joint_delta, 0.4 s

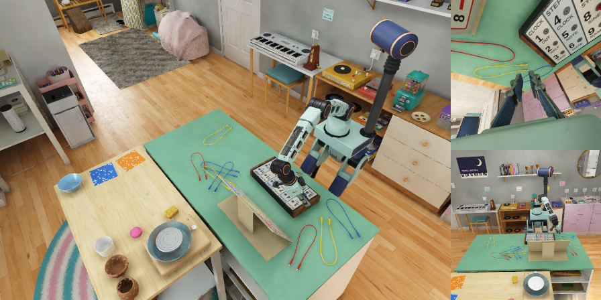R joints -11 54 6 61 18 85 47, 543 234 165, -40 30 -87, -59 -80 0, 19. Torso joints 345. Base. Camera 1315 739 1342, -40 -61 -68, -81 59 -6

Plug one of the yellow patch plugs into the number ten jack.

B510556501
